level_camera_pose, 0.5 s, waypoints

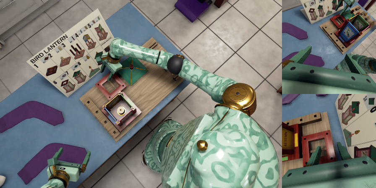R -196 999 337, -43 81 -39, -67 0 74, 52. L -283 840 -67, 8 78 62, 99 -1 -12, 110. Base. Camera 1938, 0 98 22, 100 0 0
R451750334457581461433500574052 L429710233508578562599499488110 B500500500

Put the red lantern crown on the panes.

R448761331456581461433500574052
